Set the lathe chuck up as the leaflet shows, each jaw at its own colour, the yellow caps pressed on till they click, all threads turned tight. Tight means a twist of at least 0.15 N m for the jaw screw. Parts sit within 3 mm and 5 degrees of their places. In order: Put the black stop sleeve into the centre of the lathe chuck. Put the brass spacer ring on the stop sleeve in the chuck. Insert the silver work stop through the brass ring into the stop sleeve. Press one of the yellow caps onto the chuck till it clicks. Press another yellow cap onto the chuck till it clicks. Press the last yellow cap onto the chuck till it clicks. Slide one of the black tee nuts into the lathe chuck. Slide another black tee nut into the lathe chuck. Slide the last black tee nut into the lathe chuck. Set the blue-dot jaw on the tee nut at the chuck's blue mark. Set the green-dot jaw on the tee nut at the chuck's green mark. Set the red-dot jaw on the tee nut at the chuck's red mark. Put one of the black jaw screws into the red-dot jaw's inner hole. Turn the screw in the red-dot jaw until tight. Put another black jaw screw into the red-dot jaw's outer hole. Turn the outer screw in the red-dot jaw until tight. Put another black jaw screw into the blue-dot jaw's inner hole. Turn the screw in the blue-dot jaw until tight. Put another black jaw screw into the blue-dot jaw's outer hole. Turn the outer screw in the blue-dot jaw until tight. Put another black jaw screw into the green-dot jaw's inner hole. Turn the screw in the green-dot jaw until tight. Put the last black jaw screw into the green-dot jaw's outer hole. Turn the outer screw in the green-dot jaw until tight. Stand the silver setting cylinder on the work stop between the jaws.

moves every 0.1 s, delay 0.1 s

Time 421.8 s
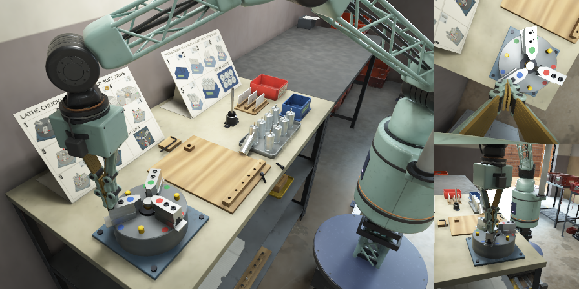C536 R435638381500600500599500485000e541522421

R500500500500458500500
R500500500500458500500
R500500500500457500500
R500500500500457500500
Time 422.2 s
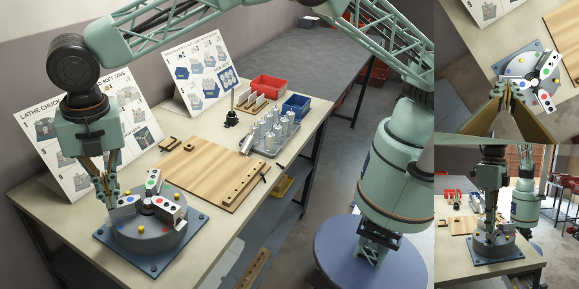C536 R435638381500600500589500546000e542522421

R500500500500457500500
R500500500500458500500
R500500500501458500500
R500500500501458500500
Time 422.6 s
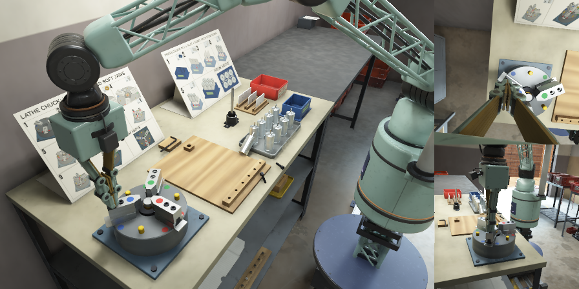C536 R435638381500600500545500589000e542522421

R500500500500458500500
R500500501500457500500
R500500500500457500500
R500500499500458500500
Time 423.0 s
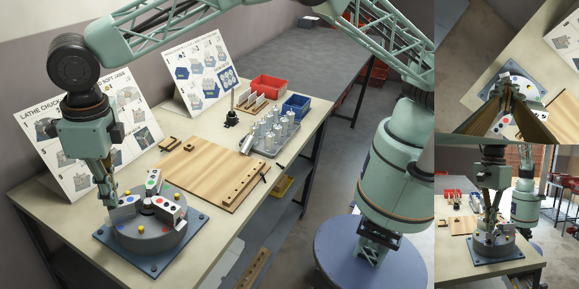C536 R435638381499600500485500599000e542521421

R500500500500458500500
R500500501500458500500
R500500500501457500500
R500500500501457500500
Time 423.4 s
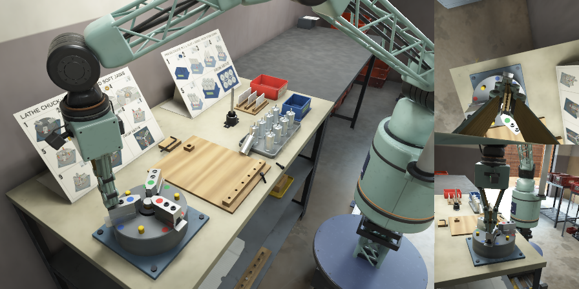C536 R435638381499600500430500571000e542522421

R500500499500458500500
R500500500500458500500
R500500500500458500500
R500500500500458500500
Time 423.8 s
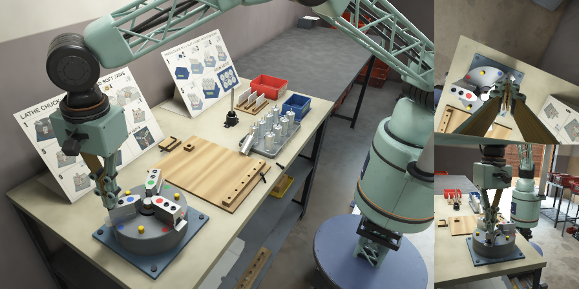C536 R435638381499600500401499517000e542522421

R500500501500457500500
R500500500500457500500
R500500500500458500500
R500500500501457500500
